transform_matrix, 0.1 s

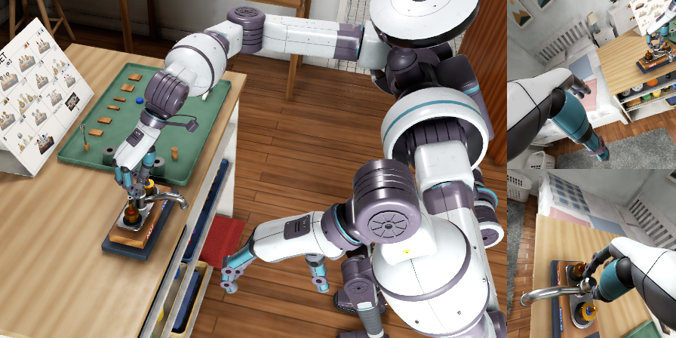R 788 256 975, 0 0 -100, 69 72 0, 2, tips 7 43 153, 38 74 155, 9 56 88. L 451 679 1229, 1 0 -100, -100 0 -1, 119, tips 21 14 152, 30 -130 154, 6 -130 154. Camera 505 1171 1927, 0 -73 -68, -100 -6 6
right matrix: -0.719 0.695 0.000 0.788 0.695 0.719 -0.001 0.256 -0.001 0.000 -1.000 0.975; gripper: 0.002; thumb: 0.007 0.043 0.153; index: 0.038 0.074 0.155; middle: 0.009 0.056 0.088
left matrix: 0.000 -1.000 0.006 0.451 -1.000 0.000 -0.003 0.679 0.003 -0.006 -1.000 1.229; gripper: 0.119; thumb: 0.021 0.014 0.152; index: 0.030 -0.130 0.154; middle: 0.006 -0.130 0.154

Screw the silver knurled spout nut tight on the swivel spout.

right matrix: -0.719 0.695 0.000 0.788 0.695 0.719 0.000 0.257 0.000 0.000 -1.000 0.975; gripper: 0.000; thumb: 0.020 0.049 0.151; index: 0.030 0.068 0.151
left matrix: -0.002 -1.000 0.006 0.451 -1.000 0.002 -0.003 0.679 0.003 -0.006 -1.000 1.228
